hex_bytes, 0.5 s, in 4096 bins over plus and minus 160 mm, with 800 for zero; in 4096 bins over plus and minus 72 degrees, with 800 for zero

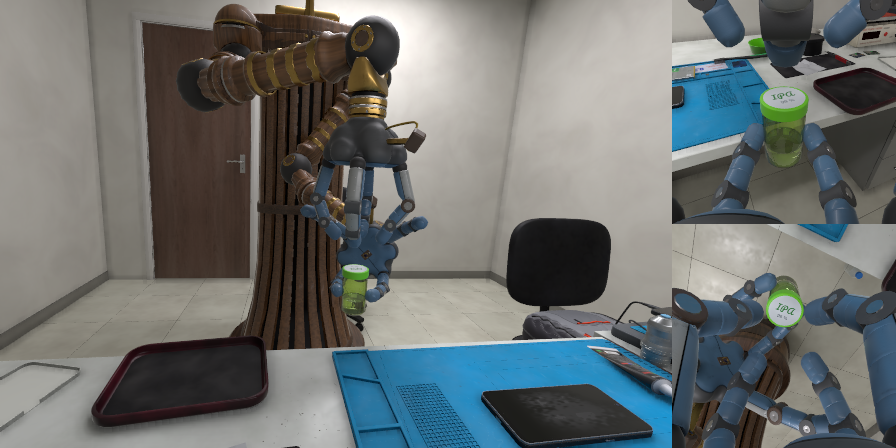R 43 103 511, 0 100 1, -97 -1 23, 57, tips 0 -38 179, 38 0 179, 0 38 179, -38 0 179. L 47 182 525, -23 4 -97, -69 -71 14, 162, tips 0 142 158, 140 0 161, 0 -40 189, -40 0 189. Camera 271, 1 18 98, 100 -6 0

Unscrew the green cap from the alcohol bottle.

8087FFAC3800800800B518008008008008008008008008008008008008008008008008008003F2800800800800800800800800800800800800
